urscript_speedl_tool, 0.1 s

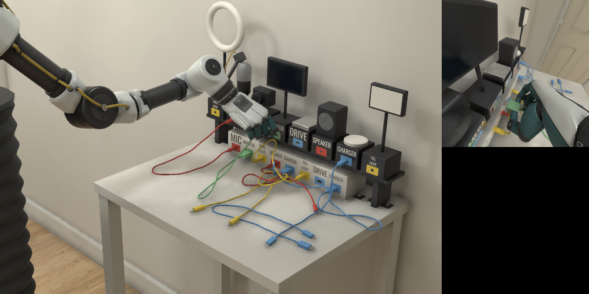R 114 698 1638, 32 89 33, 72 0 -70, 6, tips 18 32 107, 18 61 108, 6 45 63, -10 42 56, -22 42 51. Base. Camera 809, 0 41 91, 100 -1 0

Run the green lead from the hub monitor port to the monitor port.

speedl(in_tool([0.008, 0.003, 0.059, 0.05, 0.09, 0.03]), a=5)
rq_move(255)
set_thumb([0.000, 0.000, 0.000])
set_index([0.000, 0.000, 0.000])
set_middle([0.000, 0.000, 0.000])
set_ring([0.000, 0.000, 0.000])
set_little([0.000, 0.000, 0.000])
set_base([0.000, 0.000, 0.00])
